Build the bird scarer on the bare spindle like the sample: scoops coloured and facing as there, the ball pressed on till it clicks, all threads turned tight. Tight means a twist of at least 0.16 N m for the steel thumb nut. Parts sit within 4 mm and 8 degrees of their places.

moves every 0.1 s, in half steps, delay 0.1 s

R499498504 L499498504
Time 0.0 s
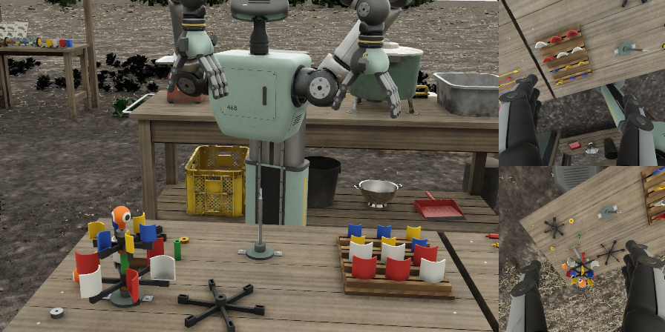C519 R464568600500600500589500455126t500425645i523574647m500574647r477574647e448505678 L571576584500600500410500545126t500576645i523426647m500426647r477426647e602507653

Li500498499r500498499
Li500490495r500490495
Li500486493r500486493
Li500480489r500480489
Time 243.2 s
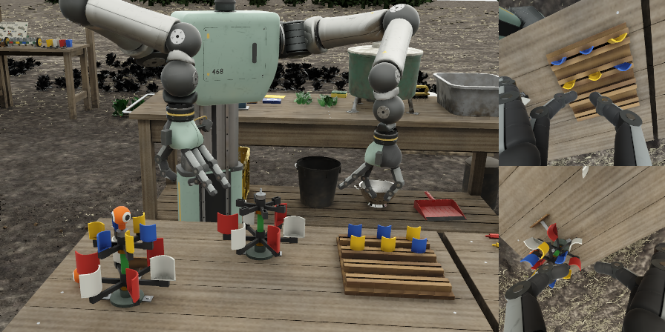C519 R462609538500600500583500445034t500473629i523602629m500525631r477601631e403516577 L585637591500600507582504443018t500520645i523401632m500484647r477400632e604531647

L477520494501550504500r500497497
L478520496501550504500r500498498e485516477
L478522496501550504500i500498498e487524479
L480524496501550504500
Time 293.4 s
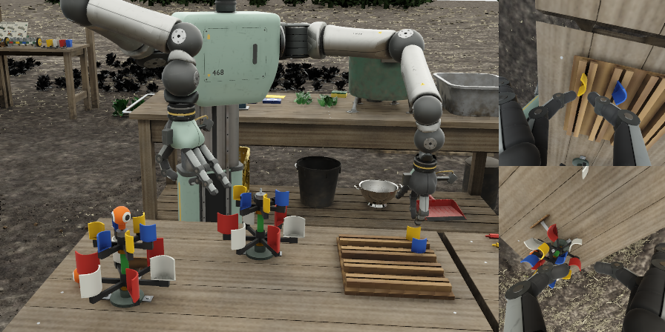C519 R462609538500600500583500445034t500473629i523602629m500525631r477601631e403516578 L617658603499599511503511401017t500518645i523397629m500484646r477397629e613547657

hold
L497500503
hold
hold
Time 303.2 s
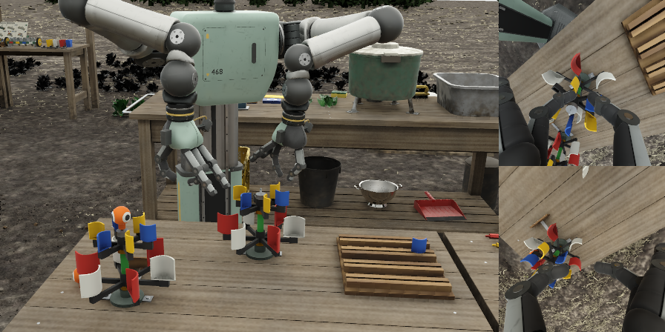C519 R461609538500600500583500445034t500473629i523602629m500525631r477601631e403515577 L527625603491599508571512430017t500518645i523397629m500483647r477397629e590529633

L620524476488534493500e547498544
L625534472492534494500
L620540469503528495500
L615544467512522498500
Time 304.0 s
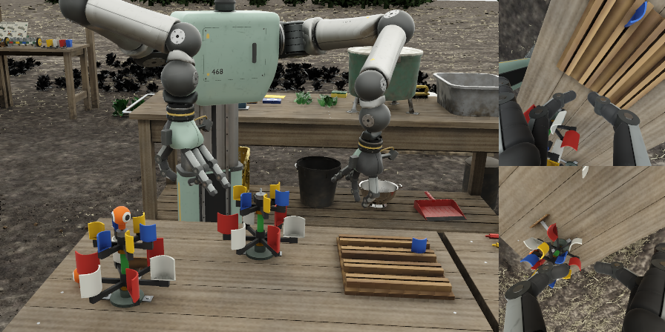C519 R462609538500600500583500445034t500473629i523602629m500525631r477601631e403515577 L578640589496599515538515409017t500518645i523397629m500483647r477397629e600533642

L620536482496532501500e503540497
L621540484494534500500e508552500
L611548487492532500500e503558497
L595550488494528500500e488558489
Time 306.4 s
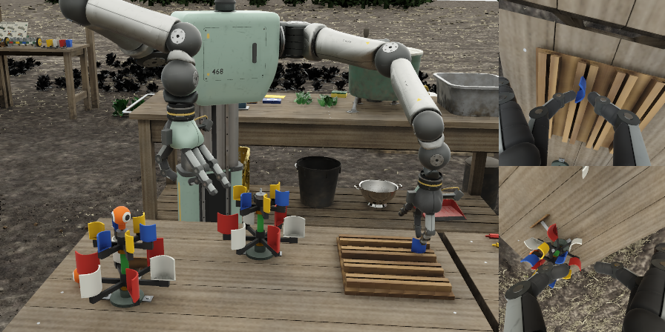C519 R462609538500600500583500445034t500473629i523602629m500525631r477601631e403515577 L615664583500600510506510401017t500518645i523397629m500483647r477397629e598556639

L497508505
L499500502t500495500m500506500
Lt500495500m500506500
Lt500495500m500506500
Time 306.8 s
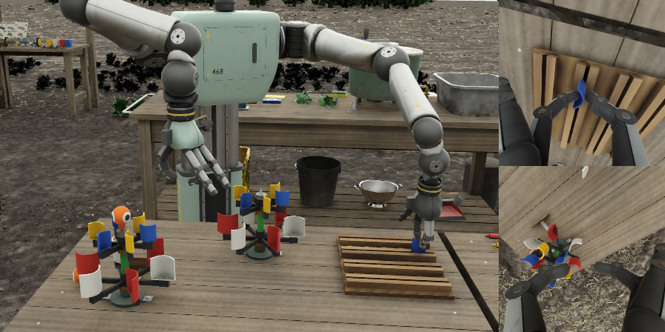C519 R462609538500600500583500445034t500473629i523602629m500525631r477601631e403515577 L615666583499599510506510401007t500514645i523397629m500489647r477397629e598557639

Lt500495500m500506499
Lt500499500m500502499
Lt500494497i500501501m500510495r500502501
Lt500489494i500504504m500519490r500505504
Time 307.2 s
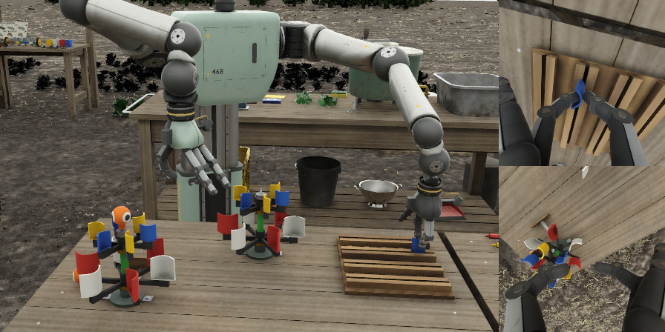C519 R462609538500600500583500445034t500473629i523602629m500525631r477601631e403515577 L615666583500599510506510401001t500511645i523397629m500492647r477397629e598557639

L499496504t500485492i500507506m500524486r500506505
L499484504i500507506m500523487r500506505
L495470504500498500500i500507505m500523487r500506505
L477458507498490499500i500507505r500506505
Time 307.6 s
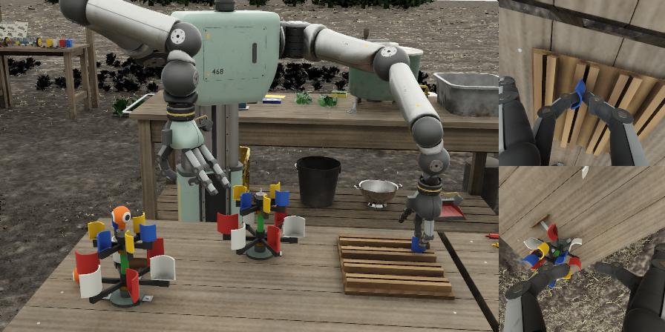C519 R462609538500600500583500445034t500473629i523602629m500525631r477601631e403515577 L615664583500599510506510401000t500509644i523404635m500494646r477404634e599555640

L453454510495478497500i500506504r500507505
L423454515491464497500i500507504r500507504
L398464521486452496500
L386466523485446498500i500506504r500505503
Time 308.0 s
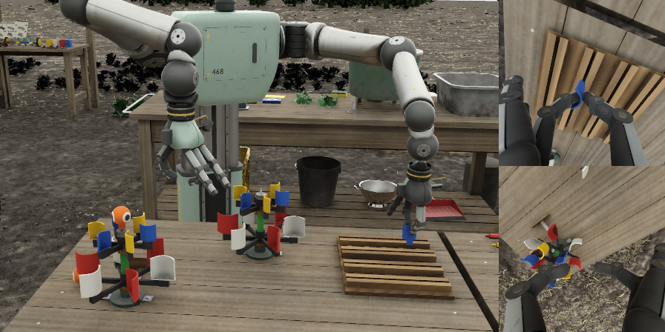C519 R462609538500600500583500445034t500473629i523602629m500525631r477601631e403515577 L603655585500600505526505403000t500509644i523412640m500494646r477412640e607549649

L382466524487444500500i500506503r500507504e514498517
L386460523490448501500e502494501
L388452524492450502500i500502501r500504502e495492491
L395440526497454505500i500503501r500502501e488470483
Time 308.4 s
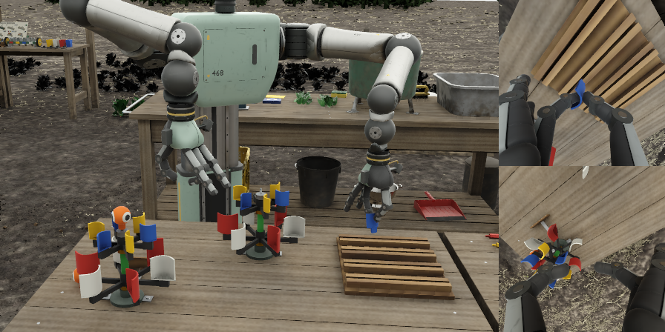C519 R462609538500600500583500445034t500473629i523602629m500525631r477601631e403516578 L578647590502600496561495421000t500509644i523419644m500494646r477418644e609548652

L399434527500458506500e476444470
L402426528504460505500e468420464
L404420529506460506500e460410464
L406428529507458508500e460424471
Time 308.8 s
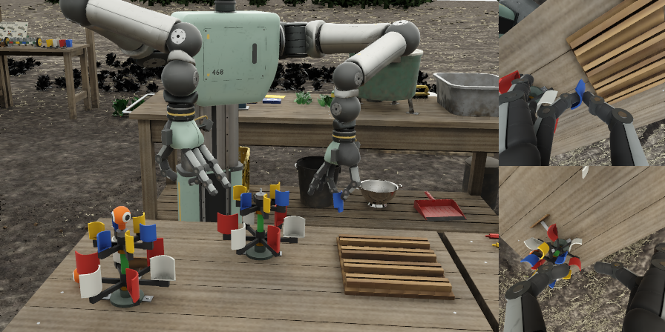C519 R462609538500600500583500445034t500473629i523602629m500525631r477601631e403515577 L559635594501600495580497441000t500509644i523421645m500494646r477420644e605537647

L402436530507454508500e460450471
L396444530507448508500e452454467
L397456527505444509500e451470465
L395468526502440508500e453486462
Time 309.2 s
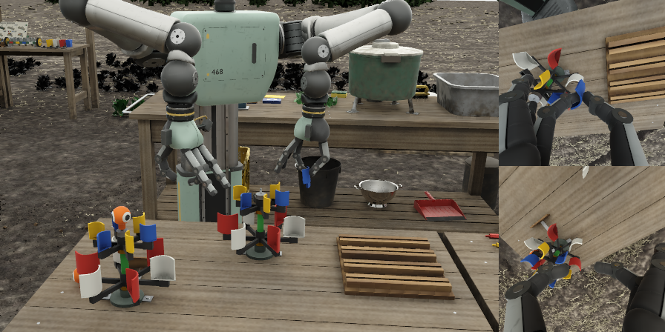C519 R462609538500600500583500445034t500473629i523602629m500525631r477601631e403515577 L537621600497600499596503472000t500509644i523421645m500494646r477420644e596523640

L393480527502436508500
L399502525503438510500
L411526523503446510500
L444538515502466506500
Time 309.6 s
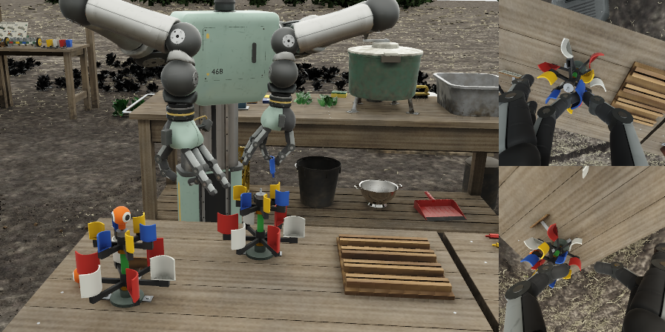C519 R462609538500600500583500445034t500473629i523602629m500525631r477601631e403515577 L515617605493600497598508517000t500509644i523421645m500494646r477420644e585523631

L478540509501484504500
L497530505501494502500
L501518504
L501510504
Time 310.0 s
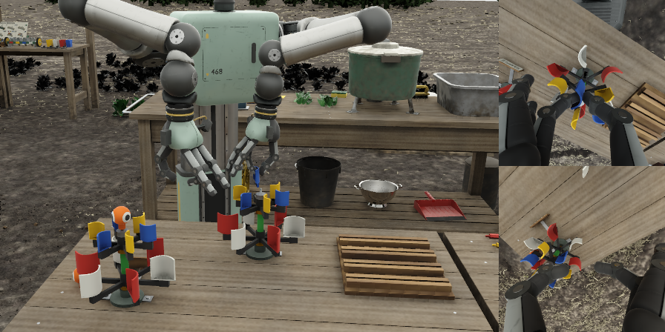C519 R462609538500600500583500445034t500473629i523602629m500525631r477601631e403515577 L507625606491600497594510533000t500509644i523421645m500494646r477420644e580530626

L499508504
hold
L501500502
hold
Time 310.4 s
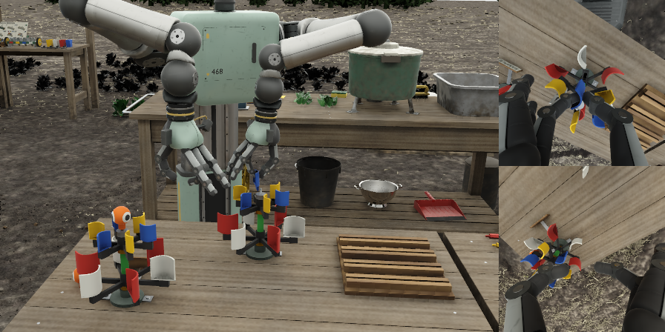C519 R462609538500600500583500445034t500473629i523602629m500525631r477601631e403515577 L507627607491600497594510533000t500509644i523421645m500494646r477420644e580531626

hold
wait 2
L501498504
L504498505
hold
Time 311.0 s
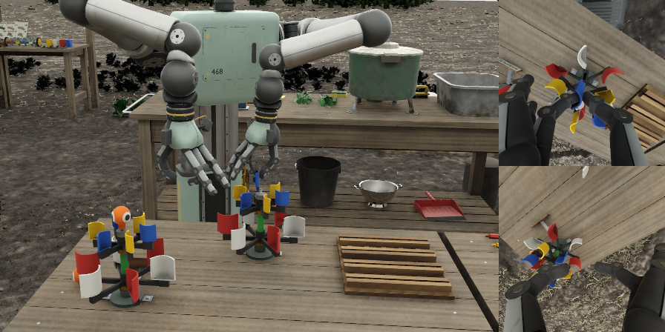C519 R462609538500600500583500445034t500473629i523602629m500525631r477601631e403515577 L507627607490600497594510533000t500509644i523421645m500494646r477420644e580531626

hold
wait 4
L500502506
L499504511499498502500
L500508513498498507500
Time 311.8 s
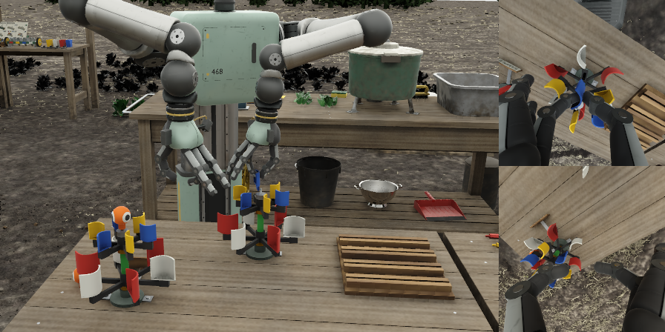C519 R462609538500600500583500445034t500473629i523602629m500525631r477601631e403515577 L507627607490600497594510533000t500509644i523421645m500494646r477420644e580532626

L500510515498498507500
L502510514500498506500
L500508513499498504500e510506505
L500508508499498502500
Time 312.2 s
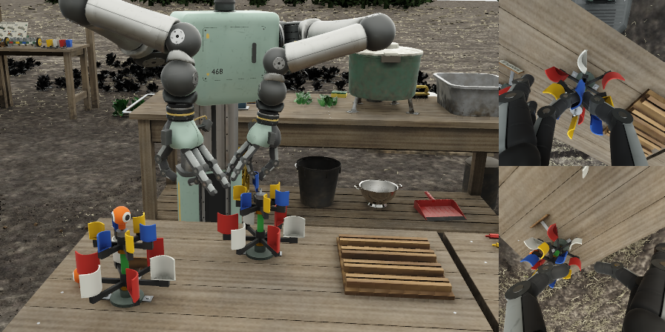C519 R462609538500600500583500445034t500473629i523602629m500525631r477601631e403515577 L507630609486599496593514534000t500509644i523421645m500494646r477420644e584535628

L499510504
L499512502
L501512502
L502514501
